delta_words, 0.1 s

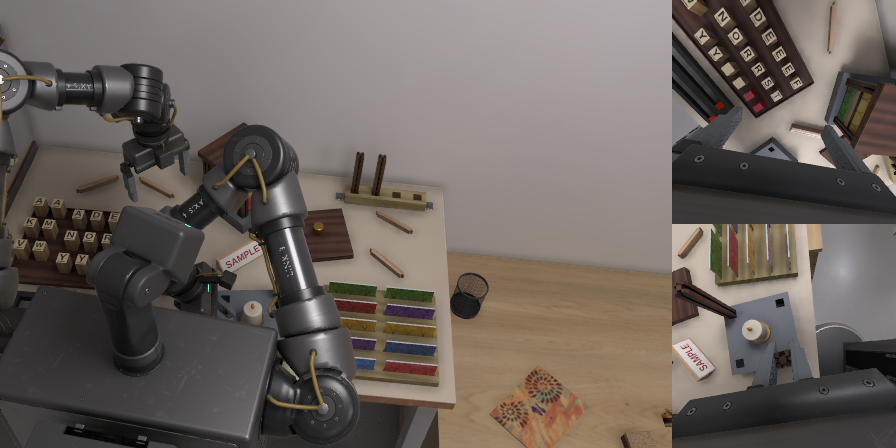R -96 1154 739, 50 86 5, 9 0 -100, 18. L -259 1065 1002, 0 100 0, 74 0 68, 110. Base. Camera 1266, 7 76 65, 100 -10 0

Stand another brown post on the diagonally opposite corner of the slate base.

R down 9 tipaway 0 close 17 L right 0 B500500500
